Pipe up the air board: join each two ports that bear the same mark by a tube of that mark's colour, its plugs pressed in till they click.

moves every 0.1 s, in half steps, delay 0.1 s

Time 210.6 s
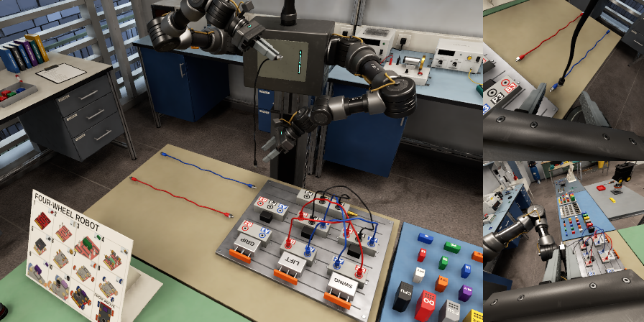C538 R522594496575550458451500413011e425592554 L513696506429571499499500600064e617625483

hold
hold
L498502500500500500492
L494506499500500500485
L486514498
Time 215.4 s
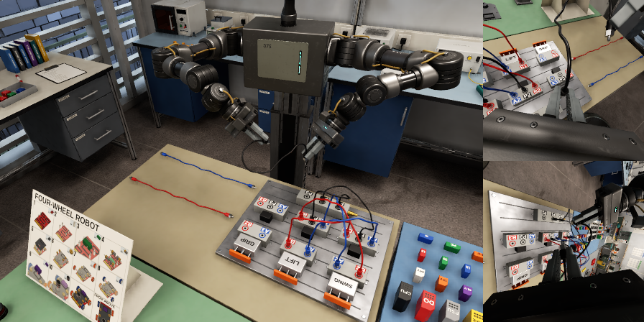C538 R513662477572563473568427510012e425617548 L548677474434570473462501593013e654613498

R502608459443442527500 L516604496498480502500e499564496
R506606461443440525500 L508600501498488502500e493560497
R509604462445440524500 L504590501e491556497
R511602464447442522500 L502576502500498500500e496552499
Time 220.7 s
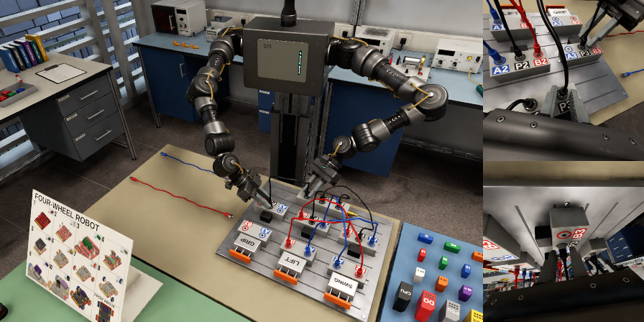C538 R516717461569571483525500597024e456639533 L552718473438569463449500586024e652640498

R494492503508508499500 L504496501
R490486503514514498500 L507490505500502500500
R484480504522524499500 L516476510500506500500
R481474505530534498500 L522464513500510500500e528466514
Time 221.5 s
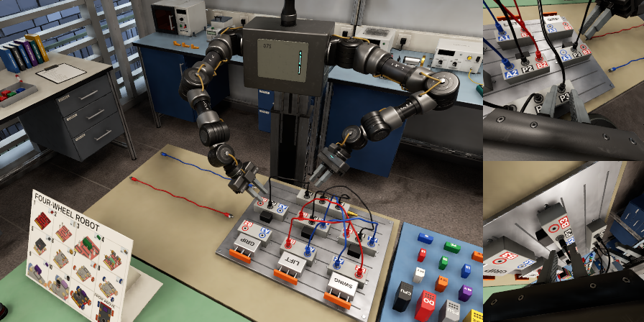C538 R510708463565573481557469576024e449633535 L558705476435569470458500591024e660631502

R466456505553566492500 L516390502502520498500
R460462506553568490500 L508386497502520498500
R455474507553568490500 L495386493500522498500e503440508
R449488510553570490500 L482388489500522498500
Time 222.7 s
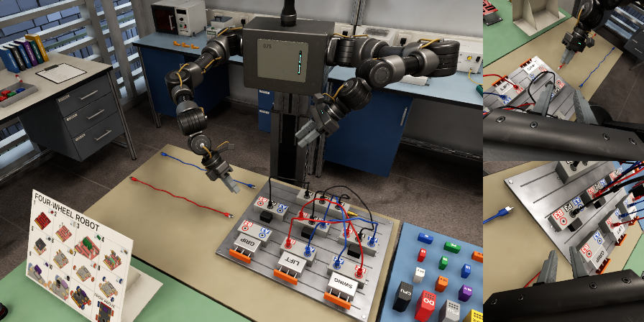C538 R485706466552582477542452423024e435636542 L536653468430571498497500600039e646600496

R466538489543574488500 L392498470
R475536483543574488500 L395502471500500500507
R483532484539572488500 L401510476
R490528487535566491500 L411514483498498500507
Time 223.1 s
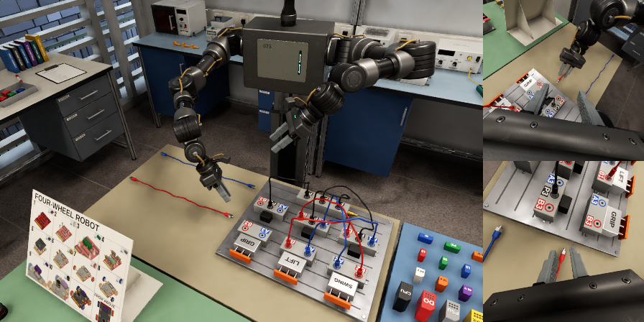C538 R479713464548584476494476403024e438642541 L515652462430571500500499600054e625598489

R495520491529558492500 L428520493
R499514494525548492500 L448520502498500502503
R499506496517534493500 L470518504
R502502498512524496500 L485512506
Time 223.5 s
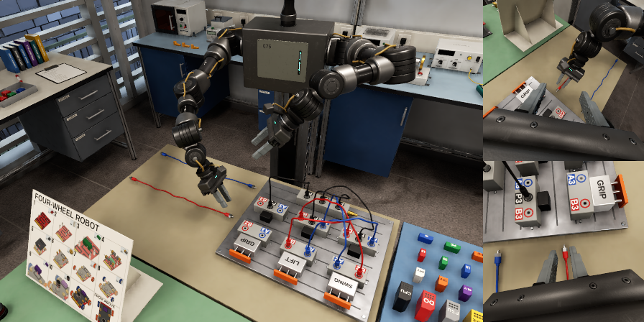C538 R477717462544586475458496409024e443645539 L502656461430571500499500600064e610600486

R502500500506514499500 L494506503
hold
hold
hold
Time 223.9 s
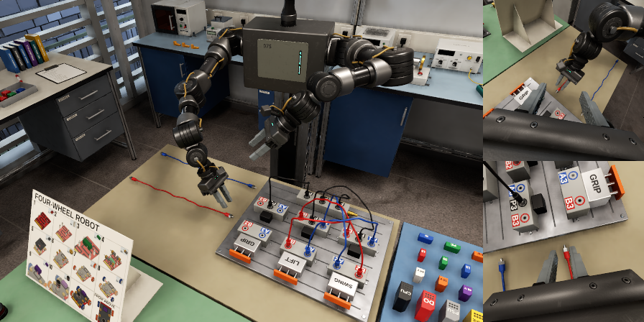C538 R478717462543587475450500413024e444645539 L501657461429571499499500600064e609601485

hold
R500510500497500494500
R498522500494500489500
R496538501491498483500
R496546499489498477500
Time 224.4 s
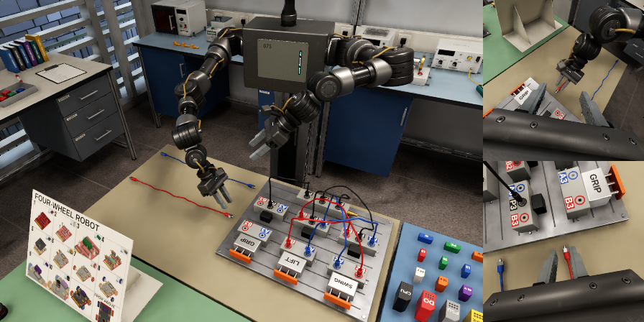C538 R478719462546585474450500413024e443647540 L501657461429571499499500600064e609601485

R498552500486498476500
R500546500486498476500
R500536500489498481500
R500522500
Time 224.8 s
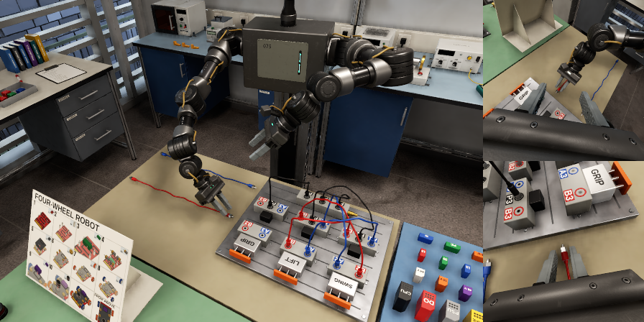C538 R477728462558575468452500412024e443656543 L501657461429571499499500600064e609601485

R500512500497500496500
R502506500
hold
hold
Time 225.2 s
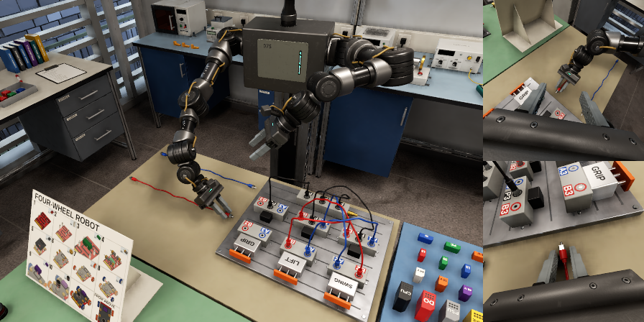C538 R477732462562571466452500412024e445658543 L501657461429571499499500600064e609601485

R500500500500500500476
hold
hold
hold
hold
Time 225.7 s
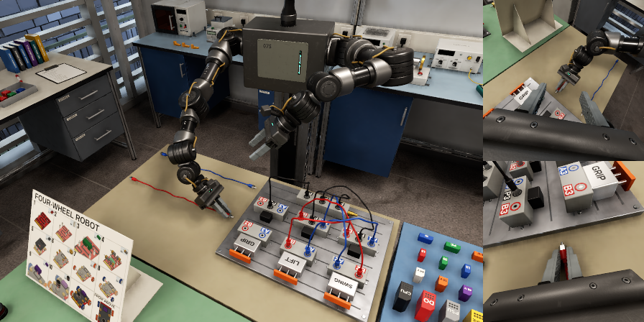C538 R477732462562571466452500412012e445658543 L501657461429571499499500600064e609601485

hold
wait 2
R500472500
R498440502
R490402503
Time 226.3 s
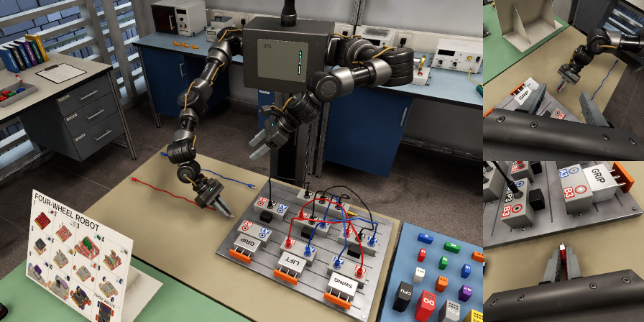C538 R477729462562571466452500412012e444658543 L501658461429571499499500600064e609601485

R483382511499500496500
R474362514497500492500e422454532
R466356519494500489500e420452536
R459352522492500485500
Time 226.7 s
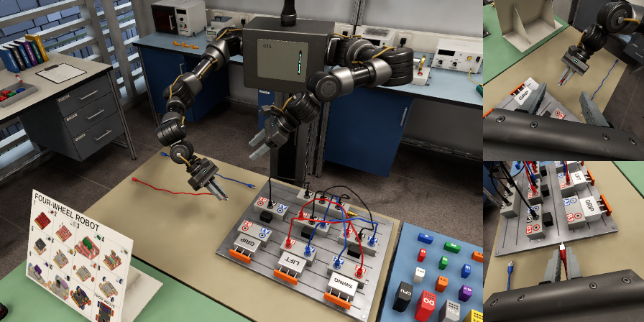C538 R474706463563569465451500413011e430652548 L501657461429571499499500600064e609601485

R453354525491500483500
R451356526491500481500
R451356526491500481500
R455354525491500483500
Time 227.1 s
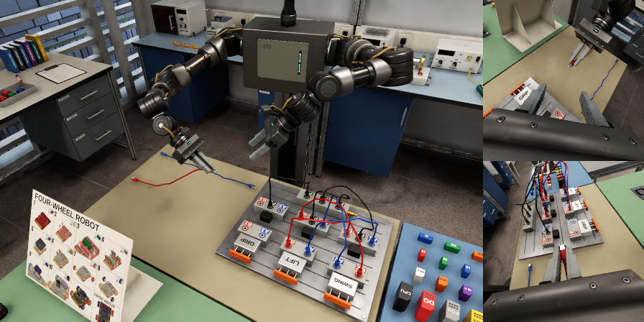C538 R465677468570559460451500413011e417643556 L501657461429571499499500600064e609601485

R457354523492500485500e458430531
R464354519494498489500e469412523
R470356517497498492500e482400517
R483366511e495402507
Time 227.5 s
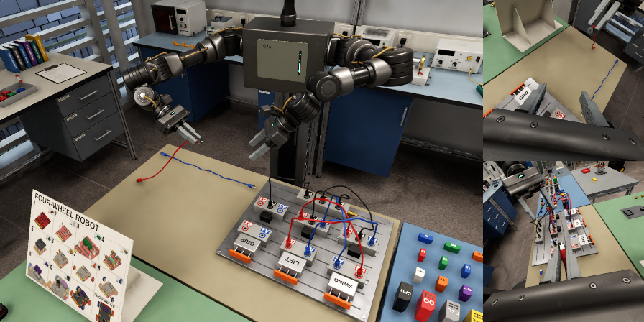C538 R456649473575551458451500413011e409630562 L501657461429571499499500600064e609601485

R493384505e503410504 L500500500
R498406500e507422503 L498504500
R500422498e510430502 L492510503
R502438498 L479526507
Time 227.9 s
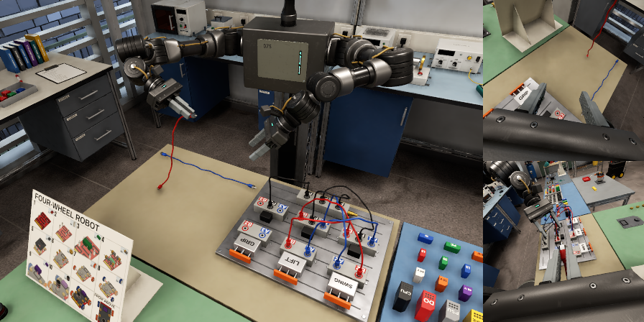C538 R455628474576550458451500413011e409612563 L500658461429571499499500600064e608601485

R508450497 L465542511
R517460491 L455556513
R526468484 L450564516
R537470480 L448570516
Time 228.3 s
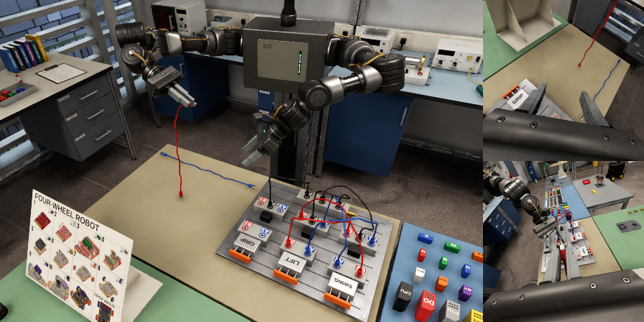C538 R457618472576550458451500413011e411603562 L494666464429571499499500600064e603605484

R545470477 L446570518
R553468474 L446570518
R556468471 L446568518
R562464468 L448568516
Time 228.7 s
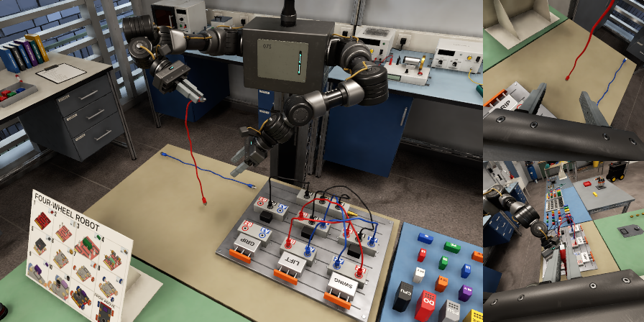C538 R466612468576550458451500413011e418599558 L483680467429571500500500600064e593614483

R564456466 L450568516e444538506
R558446471 L454562515e449538508
R545434477 L460550514
R525436488 L473534510
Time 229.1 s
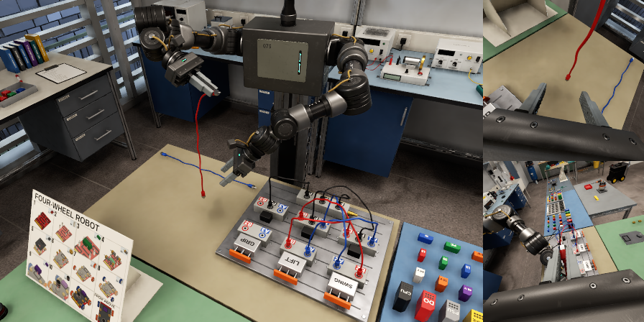C538 R477603461576550458451500413011e429592551 L473693470429571500499500600064e582622484

R510444497 L485516506
R502466502 L494506503
hold
R498498500500502500500
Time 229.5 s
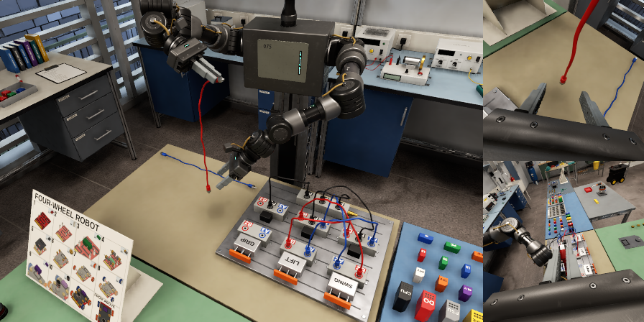C538 R479594461576550458451500413011e439582550 L471696471429571499499500600064e578626485

hold
hold
hold
hold
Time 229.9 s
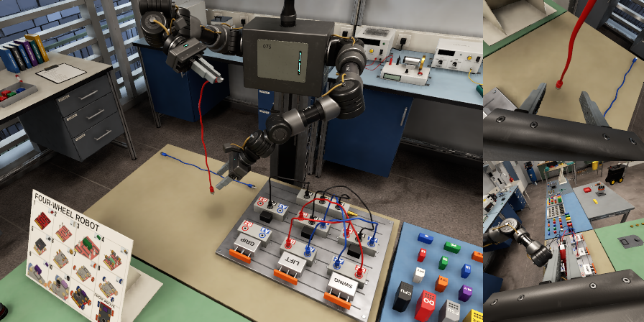C538 R479594460575550457451500413011e439582550 L470696471429571499499500600064e578626485

hold
hold
hold
L502498500
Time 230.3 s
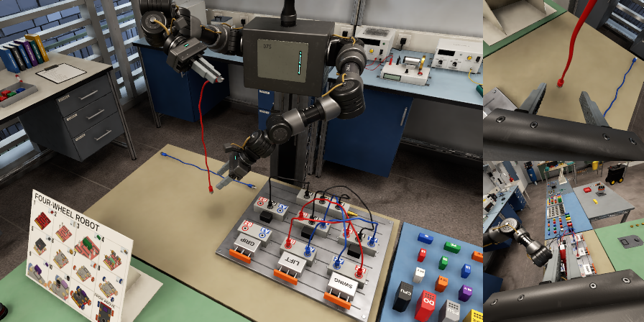C538 R479594461575550457451500413011e439582550 L470696471429571499499500600064e578626485

R502498502
hold
hold
R500500500
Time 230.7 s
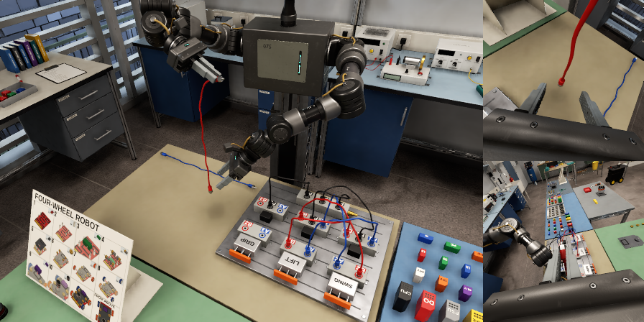C538 R479594461575550457451500413011e439582550 L471696471429571499499500600064e578626485

hold
hold
hold
hold
hold
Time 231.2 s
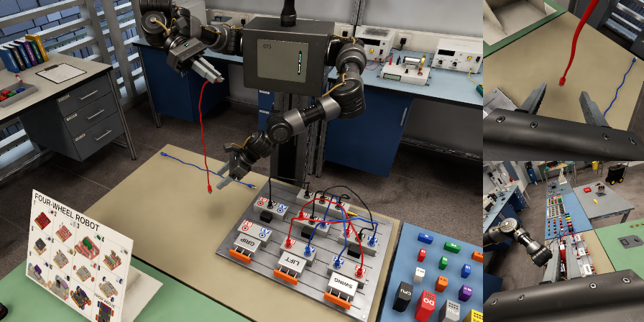C538 R479594461575550457451500413011e439582550 L471696471429571499499500600064e578626485

hold
L496504501500500500492
L492508499500500500485
L486514498
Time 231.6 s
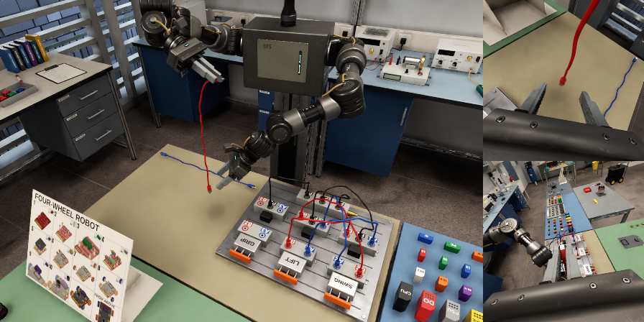C538 R479594461575550457451500413011e439582550 L470697471429571499499500600064e578626485

L479518497500500500484
L475524498
L473524498500498500492
L476526500
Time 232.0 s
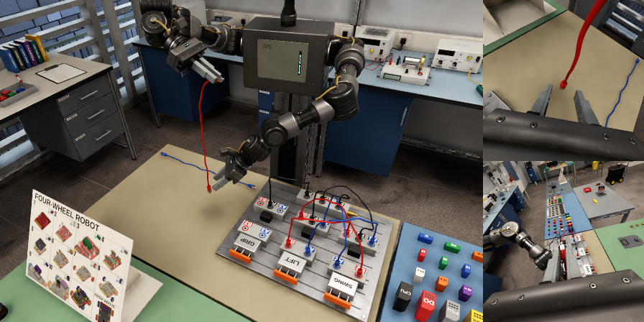C538 R479594461575550457451500413011e439582550 L466700471429571500499500600036e573629486

L476524500500500500493
L480520499
L484516500
hold
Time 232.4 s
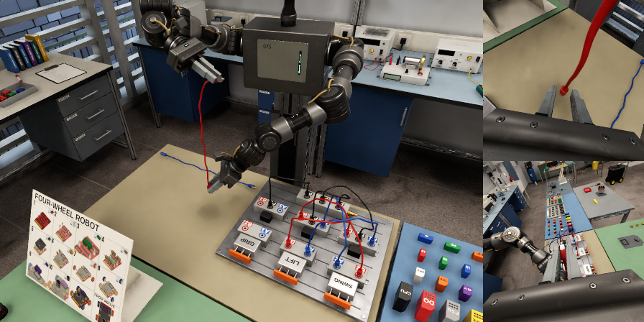C538 R479594461575550457451500413012e439582550 L462705470429571500499500600028e568633489

L496504501
hold
L500498500500500500496
hold
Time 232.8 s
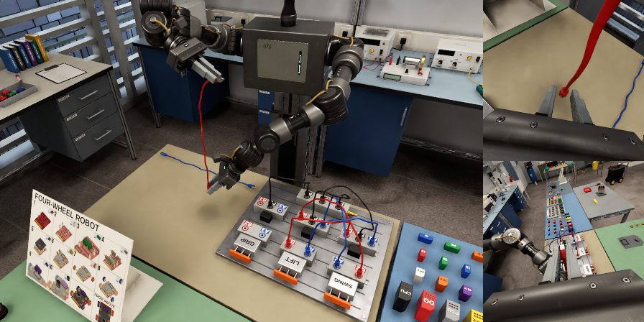C538 R479594461575550457451500413012e439582550 L461706471429571499499500600028e566634489

L500498500500500500475
hold
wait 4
R500502502498498502500
R502508502495498505500 L500496500
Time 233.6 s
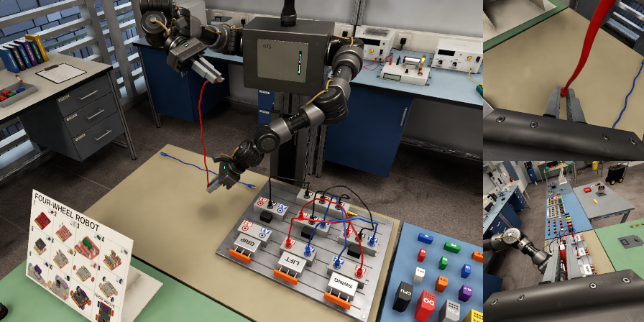C538 R479594461575550457451500413012e439582550 L461706470429571499499500600013e566634489

R505524505487494510500 L501490496
R509540509480490517500 L502482488
R517564516468484527500 L506476473
R530582522457480535500 L510474460
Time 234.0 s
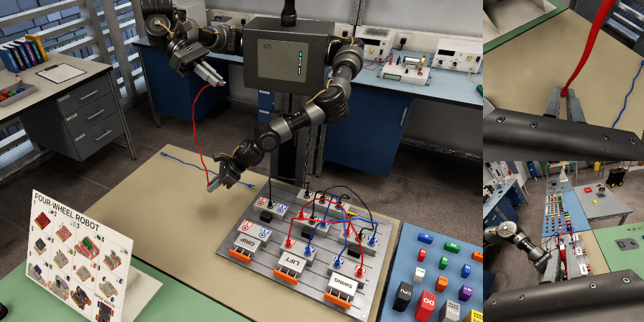C538 R480598461574552456454490412012e433586551 L461704469429571499499500600013e566633489

R538600527448474544500 L516474447
R545612530445470551500e444564520 L523476438498500502500
R549622527444466557500 L529476435
R548626523446464559500 L535478436
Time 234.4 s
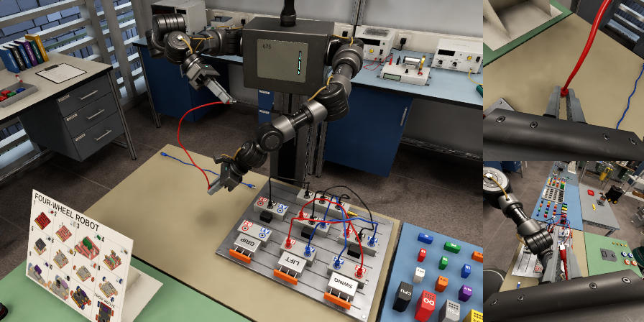C538 R487617466565557450477452416012e420601554 L463699460429571499499500600013e567630489

R543626518450462558500 L537478438500500502500
R541630514452462560500 L541480437
R538630509453462562500 L546482441
R535632505455460565500 L550484442
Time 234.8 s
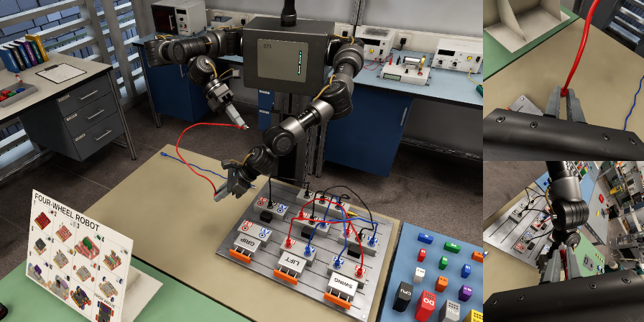C538 R495641469555562444520425437012e418609554 L471695448428570499499500600013e569629488

R533628501457460565500e526530474 L555488449
R530630500461460566500 L558494455500500502500
R528632498463458566500 L564508466
R527630494466458568500 L562526481500500502500
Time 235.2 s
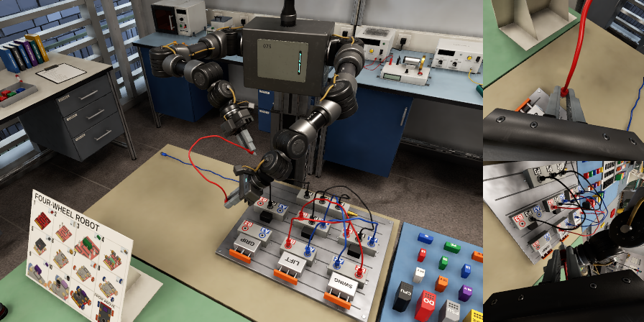C538 R502667469542567438566431471012e423616549 L481693437428569499499500600013e573628487

R523630491468456568500 L554544496
R521624489472458567500e557542463 L542556508
R515616492477462562500e560534467 L526560512
R511600492482466555500 L514556510500500502500
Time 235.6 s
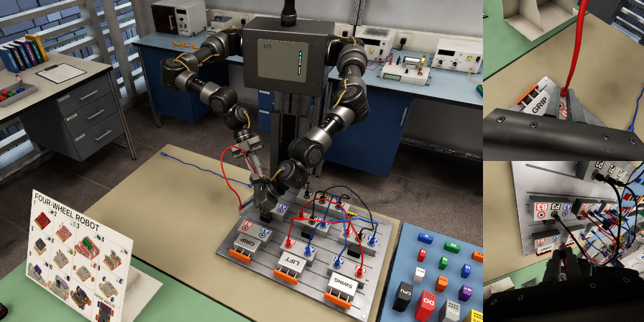C538 R506692468529569434594466506011e432625542 L491700435427569499499500600013e582632484

R505576495488474540500 L505544507
R502554498492482529500 L503534506
R500530500494490515500 L501520504
R500516502497496509500 L500510502
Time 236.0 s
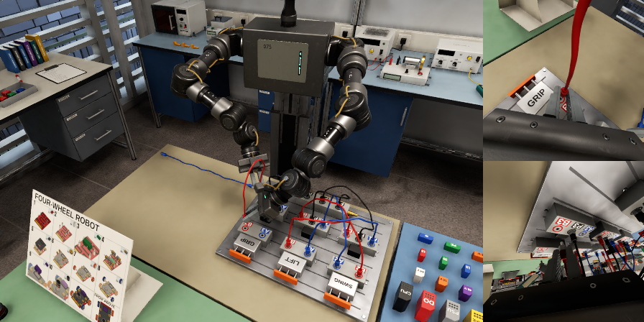C538 R508708466520571432597496525012e441630538 L493709437427568500499500600013e584638485

hold
hold
hold
hold
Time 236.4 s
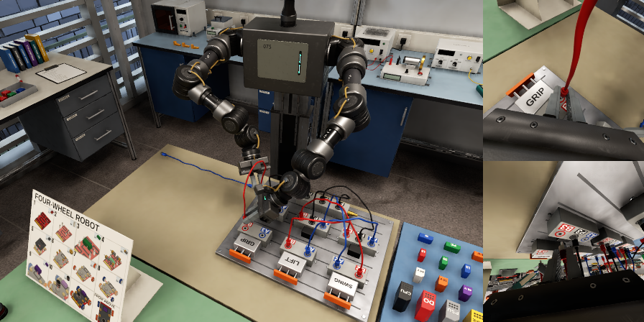C538 R508711467519571432596500527012e443631537 L493710437427568499499500600013e583639485

hold
R498498500
hold
hold
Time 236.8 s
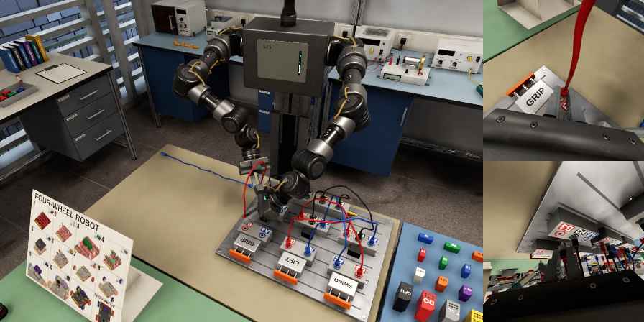C538 R508710466519571432596500527012e443631537 L493710437427568499499500600013e583639485

R500500500
hold
hold
R500508500 L498508500
R502516500 L498516500
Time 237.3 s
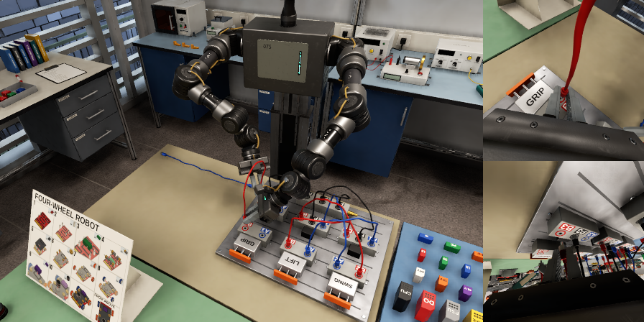C538 R508710466519571432596500527012e443631537 L493710437427568499499500600013e583639485

R502522500 L498522500
R500520498 L500520500
R500518500 L500518500
R500516502 L500516502
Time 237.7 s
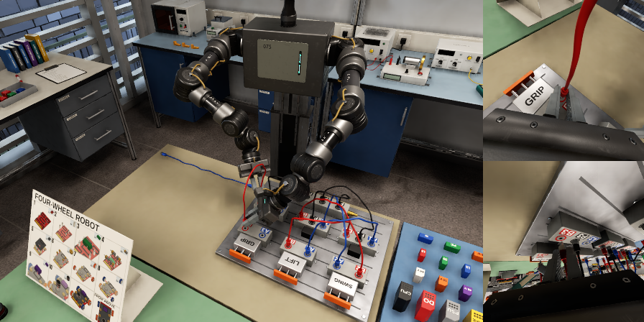C538 R508714466519571432596500527012e443634537 L493714437427568499499500600013e582641486

R500516502 L500514500
R498518500 L500516500
R496526501504500501500 L500526498499500496500
R496538499508500501500 L499538496499500492500
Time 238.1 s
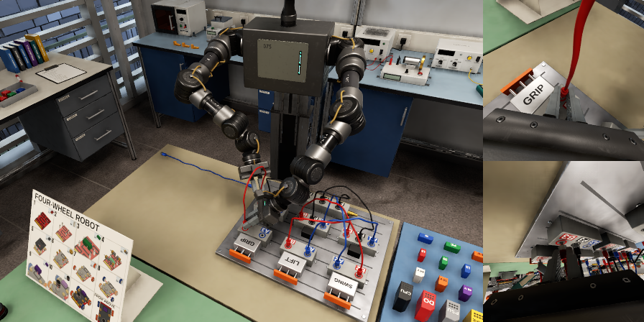C538 R508716466519570431596500527012e443636537 L493716437427568499499500600013e581644486

R495548497510498502500 L499548494500500490500
R495552497512498502500 L499556494502500490500
R495552497 L501558494
L501556494504498489500
